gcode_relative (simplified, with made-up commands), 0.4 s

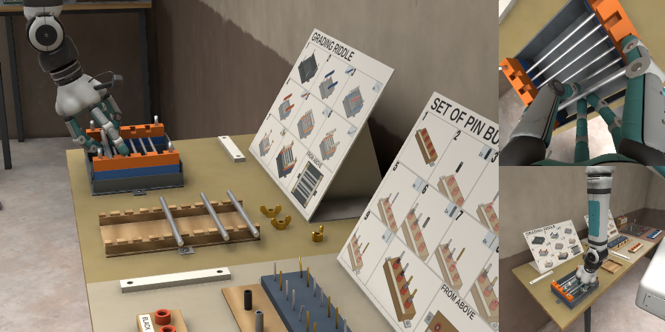R 457 49 68, 38 -4 -92, -92 11 -38, 16, tips 0 -16 147, 91 -30 144, 9 14 147, -9 13 146, -92 -30 144. Base. Camera 145 -1547 578, 34 88 -33, 93 -37 -1

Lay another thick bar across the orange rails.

G91 G1 X-3.9 Y-4.7 Z39.5 A0.0 B0.5 C-2.5 S16.2
M100 (index) 13.3 -4.6 -7.8
M100 (little) -13.5 -4.4 -8.0
